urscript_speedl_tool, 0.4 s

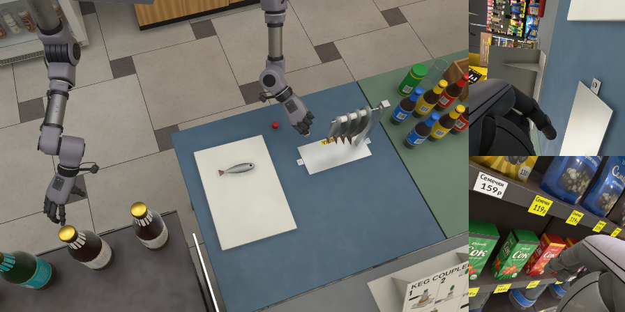R -504 1295 407, -1 98 -21, -43 -20 -88, 96, tips 15 -12 123, 26 105 124, 5 106 125, -16 106 122, -40 102 103. L 303 1249 713, 69 72 -2, -15 17 97, 22, tips 15 -21 124, 23 -72 125, 5 -44 74, -11 -40 66, -27 -38 59. Base. Camera 1340, 3 91 42, 100 -3 0

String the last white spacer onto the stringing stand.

speedl(in_tool([0.000, 0.000, 0.000, 0.00, 0.00, 0.00]), a=5) # right
rq_move(0) # right
set_thumb([0.000, 0.000, 0.000]) # right
set_index([0.000, 0.000, 0.000]) # right
set_middle([0.000, 0.000, 0.000]) # right
set_ring([0.000, 0.000, 0.000]) # right
set_little([0.000, 0.000, 0.000]) # right
speedl(in_tool([0.030, 0.030, 0.057, -0.05, 0.39, 0.04]), a=5) # left
rq_move(197) # left
set_thumb([0.000, 0.000, 0.000]) # left
set_index([0.000, 0.000, 0.000]) # left
set_middle([0.000, 0.000, 0.000]) # left
set_ring([0.000, 0.000, 0.000]) # left
set_little([0.000, 0.000, 0.000]) # left
set_base([0.000, 0.000, 0.000])
